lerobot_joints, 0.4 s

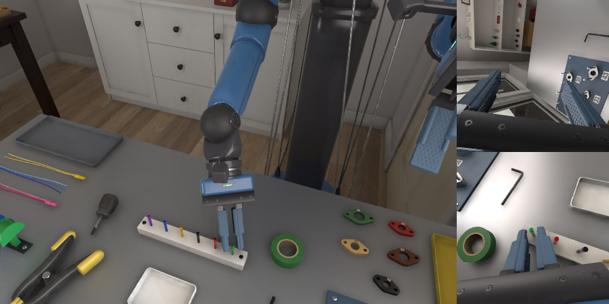R joints 4 -6 84 28 -39 139, 533 -182 39, 66 25 -70, 35 -94 0, 16. L joints -20 8 122 0 -76 94, 585 33 358, 77 -28 -58, -56 14 -81, 94. Torso joints 800. Camera 854 -124 557, -73 -15 -67, -21 98 0
{"right_j1.pos": 4.1, "right_j2.pos": -5.6, "right_j3.pos": 83.6, "right_j4.pos": 28.2, "right_j5.pos": -38.9, "right_j6.pos": 139.3, "right_grip.pos": 16, "left_j1.pos": -19.9, "left_j2.pos": 8.2, "left_j3.pos": 122.1, "left_j4.pos": 0.0, "left_j5.pos": -75.5, "left_j6.pos": 93.6, "left_grip.pos": 100, "t1.pos": 799.8}

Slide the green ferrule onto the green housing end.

{"right_j1.pos": 5.7, "right_j2.pos": -9.1, "right_j3.pos": 91.8, "right_j4.pos": 27.0, "right_j5.pos": -43.9, "right_j6.pos": 140.5, "right_grip.pos": 22, "left_j1.pos": -19.9, "left_j2.pos": 8.1, "left_j3.pos": 122.1, "left_j4.pos": 0.0, "left_j5.pos": -75.5, "left_j6.pos": 93.7, "left_grip.pos": 100, "t1.pos": 800.0}
